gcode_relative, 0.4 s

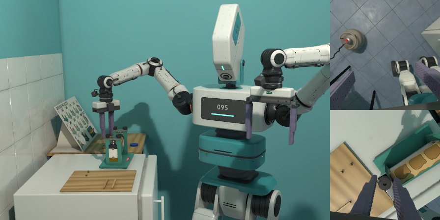R 230 -574 170, 1 0 -100, -97 24 -1, 34. L 353 263 298, 0 0 -100, 0 -100 0, 128. Base. Camera 1494 613 607, -82 -55 -18, -55 83 -1

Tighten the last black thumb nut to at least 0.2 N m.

T1 G91 G1 X-0.2 Y0.3 Z0.3 A-0.2 B0.3 C48.3 S33.8
